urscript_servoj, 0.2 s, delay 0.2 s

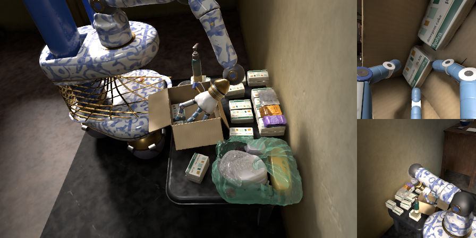R joints 14 79 -28 74 -7 66 -26, 335 -330 45, -73 -22 -65, 68 -7 -73, 63, tips 0 -38 146, 33 20 146, -36 20 147. Torso joints 185. Base. Camera 414 -1022 777, -11 70 -71, 99 2 -13
servoj([0.2370, 1.3750, -0.4886, 1.2972, -0.1135, 1.1566, -0.4580])
rq_move(143)
set_thumb([0.000, -0.038, 0.146])
set_index([0.033, 0.020, 0.146])
set_middle([-0.036, 0.020, 0.147])
set_torso([0.185])
set_base([0.000, 0.000, 0.0000])

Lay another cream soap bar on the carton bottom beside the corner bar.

servoj([0.2391, 1.1372, -0.4822, 1.5561, -0.0824, 0.9751, -0.5303])
rq_move(147)
set_index([0.034, 0.018, 0.147])
set_middle([-0.033, 0.019, 0.146])
set_base([0.000, 0.000, -0.0001])
